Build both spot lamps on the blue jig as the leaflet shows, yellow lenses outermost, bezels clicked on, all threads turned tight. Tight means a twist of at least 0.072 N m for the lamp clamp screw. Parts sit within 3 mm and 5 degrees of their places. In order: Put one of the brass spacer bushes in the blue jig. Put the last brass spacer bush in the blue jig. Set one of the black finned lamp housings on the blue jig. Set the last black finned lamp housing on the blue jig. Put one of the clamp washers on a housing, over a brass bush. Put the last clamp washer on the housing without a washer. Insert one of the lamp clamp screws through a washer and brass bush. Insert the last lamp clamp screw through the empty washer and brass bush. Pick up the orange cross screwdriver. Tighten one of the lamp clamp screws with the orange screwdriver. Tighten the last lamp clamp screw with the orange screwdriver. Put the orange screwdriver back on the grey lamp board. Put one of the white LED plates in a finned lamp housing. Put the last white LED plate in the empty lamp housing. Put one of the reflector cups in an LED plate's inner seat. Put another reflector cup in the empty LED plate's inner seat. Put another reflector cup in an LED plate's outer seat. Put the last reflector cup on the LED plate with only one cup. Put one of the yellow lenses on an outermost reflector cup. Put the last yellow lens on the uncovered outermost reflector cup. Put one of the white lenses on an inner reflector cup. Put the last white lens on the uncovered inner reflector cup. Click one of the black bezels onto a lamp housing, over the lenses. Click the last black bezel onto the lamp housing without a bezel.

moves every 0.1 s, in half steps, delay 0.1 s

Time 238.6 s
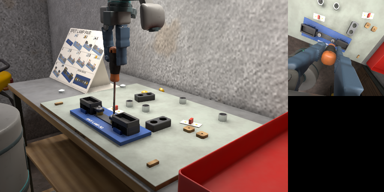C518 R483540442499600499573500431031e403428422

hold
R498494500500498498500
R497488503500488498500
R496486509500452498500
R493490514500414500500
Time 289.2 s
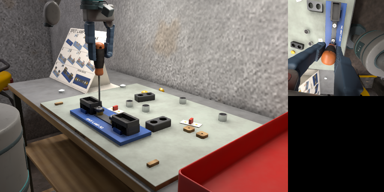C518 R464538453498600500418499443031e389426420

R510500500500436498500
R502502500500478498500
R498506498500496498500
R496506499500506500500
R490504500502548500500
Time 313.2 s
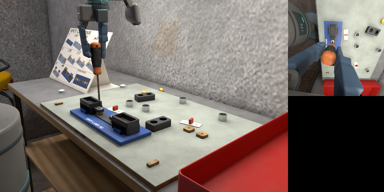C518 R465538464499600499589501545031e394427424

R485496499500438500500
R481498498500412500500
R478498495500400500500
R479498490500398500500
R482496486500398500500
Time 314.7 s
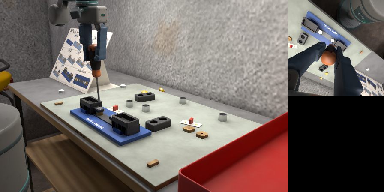C518 R459539457499600500415499553031e387426420

R497506507500538500500
R498506509500546500500
R498508509500546498500
R499508506500546498500
R501508506500548500500
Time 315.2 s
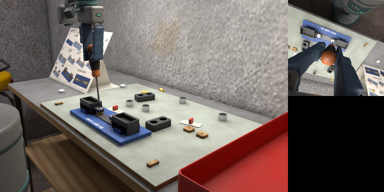C518 R458540459500600499439500579031e388426420

R502506508500548500500
R502508508500546498500
R501508506500546498500
R504502507502546500500
R504502507502546500500
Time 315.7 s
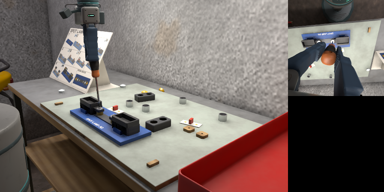C518 R459540461499600498474501596031e389426421

R504502507502546498500
R503504505502546498500
R505502505502546498500
R507502505502548500500
R507502505502548500500
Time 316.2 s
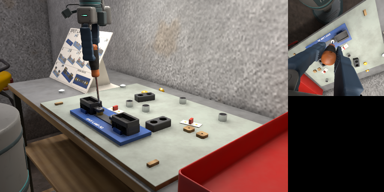C518 R460540463499600498517502599031e391426422

R507502503502546498500
R507502503502546498500
R507500503502546498500
R507502503502546498500
R508500500502546498500
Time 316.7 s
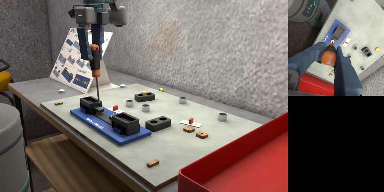C518 R463540464499600499557501582031e393426424

R508500500502546500500
R508500500502548500500
R506500501500548498500
R506500499500546498500
R507500496502546498500
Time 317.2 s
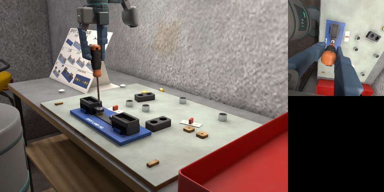C518 R465540464499600498588501547031e395427425

R507500496502548498500
R507500496500548498500
R507500496500548498500
R507500494502548498500
R505500493502548498500
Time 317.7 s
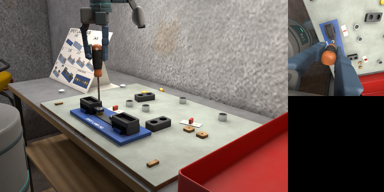C518 R467540464499600498600501510031e396427425

R505500493502548498500
R505500493500548498500
R505500493500548498500
R502500491500548498500
R502500491502544498500
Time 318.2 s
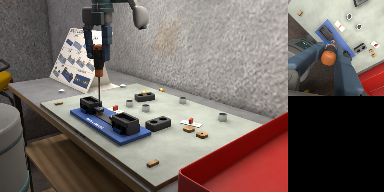C518 R469540461499600499593500463031e397427425

R501500496500528498500
R500500498500512500500
hold
hold
R498492500
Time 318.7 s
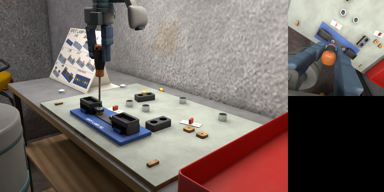C518 R470540460499600499586501449031e397427425

R500480500
R512464499500500500500
R530454497502494502500
R559466497505482505500
R583476496508470506500
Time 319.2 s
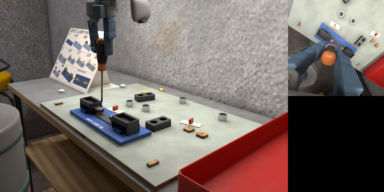C518 R475534460498600500587502452031e400428425

R595488495512462506500
R597494495515458505500
R595498495517454504500
R596502497519452502500
R596506499522452499500
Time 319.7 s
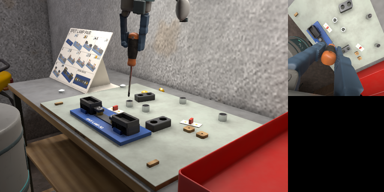C518 R498532459490599510598512485031e419434428

R596508499524452497500
R594512497525452494500
R592516498525452492500
R592522498526454488500
R590528498526456486500
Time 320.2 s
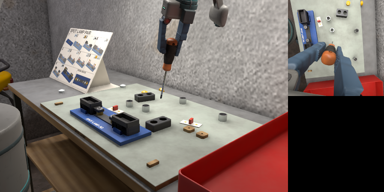C518 R528536459483595527593506537031e450454426

R584536498524460486500
R574542500520468489500
R551542501513482493500
R529536500505492495500
R510522500
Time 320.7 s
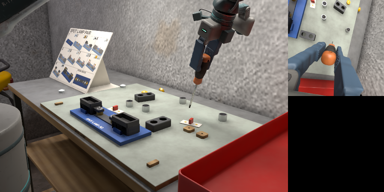C518 R547546458481591538578491561031e465472424

R502514500500500498506
R499514496
R504518491498502498500
R516520478495502497500
R526524468492500494500
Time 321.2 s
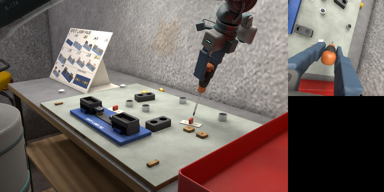C518 R550552457483591537578489562031e467476424

R534534460490500492500
R534542460488502492500
R532550462488502492500
R531552466488502490500
R528554469487500489500
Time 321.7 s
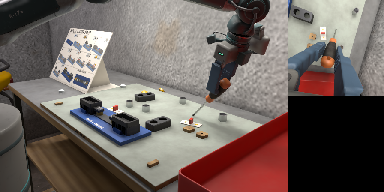C518 R559562447488594531578490562031e472486422

R525556474487500489500
R524558478488502490500
R521558483490502490500
R516556488490502492500
R508546492492502494500
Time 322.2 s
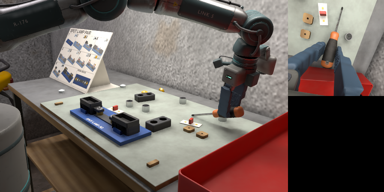C518 R566578440496597522577490562032e476494421

R505534497495500495500
R502522498
R500512500
R498504500
R498500500
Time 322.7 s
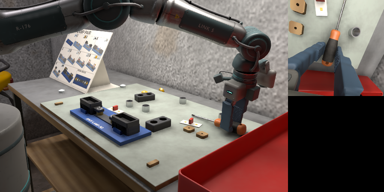C518 R568587439498598518577490562031e477499422

hold
hold
R496496501500500500500
hold
hold
hold
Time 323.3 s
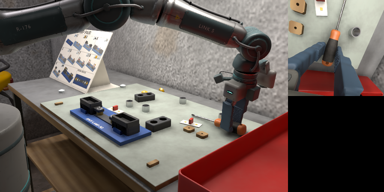C518 R568587439498598518577490563031e477499422

R496496501500500500513
hold
hold
hold
R498496498
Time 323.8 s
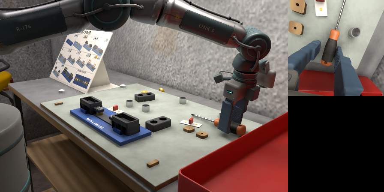C518 R568587439498598518577490563044e477499422

R500494500500500498500
R500494502500502498500
hold
hold
hold
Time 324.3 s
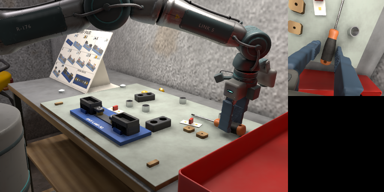C518 R569586439498598518578490562044e477499422

hold
hold
R496496499
R494496499
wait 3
R498488498
R496478499
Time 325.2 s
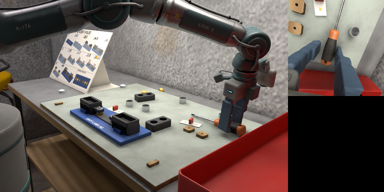C518 R569586439498598518578490562044e477499422

R494462499
R488452503500498498482
R466456514501492496500
R440468526502484491500
R421480532501478485500
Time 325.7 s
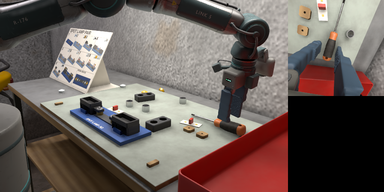C518 R566578440500598518576488564034e474489422

R413492534498474482500
R413504534496474484500
R421512532497478486500
R440516524498484490500
R458518516497490497500
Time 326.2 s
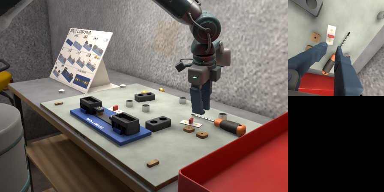C518 R545577450510598518557479579026e458463427

R477516509
R489510505500500500500
R494504501
hold
hold
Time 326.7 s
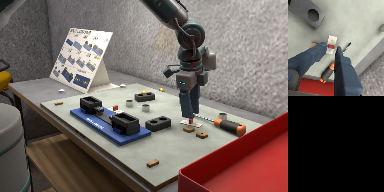C518 R539581452512598518553478582026e456460428

R498496498
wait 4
R498498500
hold
hold
R498496500
hold
hold
R498506500500498500500
R497516503
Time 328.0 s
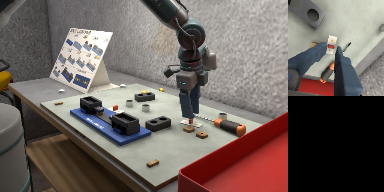C518 R539581452512598518553479582026e456461428

R497522503
R496520501
R498514498
R498508498
hold
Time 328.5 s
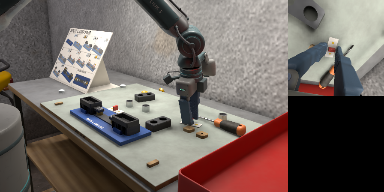C518 R539587452511598518553479582026e458464429

hold
R498496500500500500488
hold
hold
hold
hold
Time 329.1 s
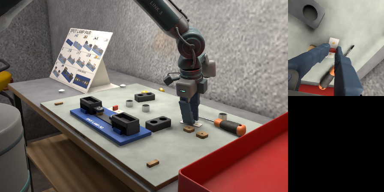C518 R539587452511598518553479582019e458464429

hold
R496498501500500500495
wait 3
R498486498
R495474497
R484456493502502500500
R467444489504502499500
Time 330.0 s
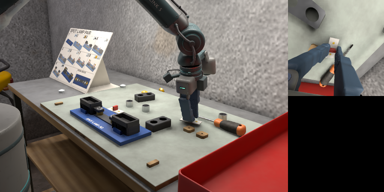C518 R539584452511598518553479582018e457462429

R442438478510506500500
R422442470515510501500
R408450465516512500500
R404460464516514498500
R401470463514518497500
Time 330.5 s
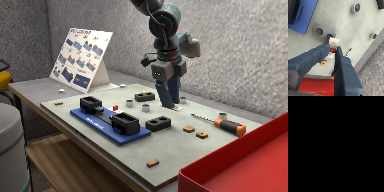C518 R520569445515595528559469574018e441446422

R399478461512520497500
R399488461510520498500
R405496462506520499500
R423508468502516500500
R444518478500510500500
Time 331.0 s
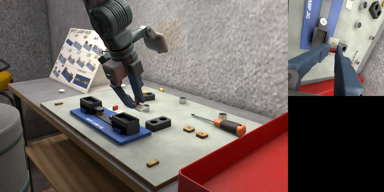C518 R494566435524591534570460559018e420434415

R469520489500504500500
R489514496
R496506501
R498500500
hold
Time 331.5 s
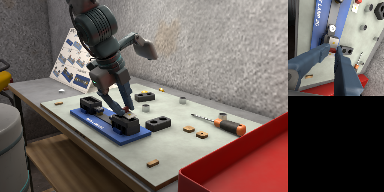C518 R489570433525591533572460556018e418433414

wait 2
R498500500
R497504503501500496500
R497508503
R496508501
R496506499
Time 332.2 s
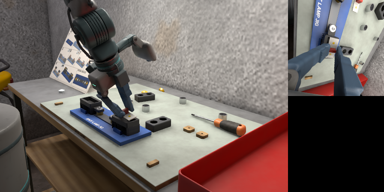C518 R489571433527590533571458556018e419433414

R497502497
R497498495
R497498495
R497500497496498501500
R498504498485498507500
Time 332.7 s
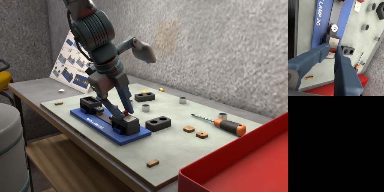C518 R488572432527590533571458556018e420434413

R496506501478500511500
R499506504476500510500
R500506502479500507500
R500506502
R499506504496500501500
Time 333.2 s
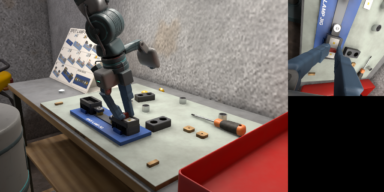C518 R489575432519597516574476563018e421434418

R498502502500500500500
R498500502
hold
hold
R498498500500500500500
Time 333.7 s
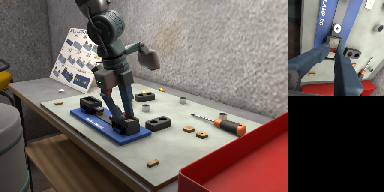C518 R489576432518597515574476563018e422435419

hold
hold
hold
R498498500500500500500
hold
hold
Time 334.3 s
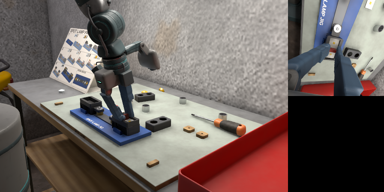C518 R489576432518597515574477564018e422435419

hold
R498498500500500500510
R498498500500500500508
hold
hold
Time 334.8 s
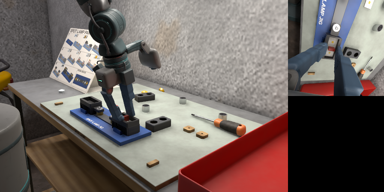C518 R489575433518597514574477564027e422435419

hold
R498502500502500498500
R498500502
R498496502
R498490502502500500500
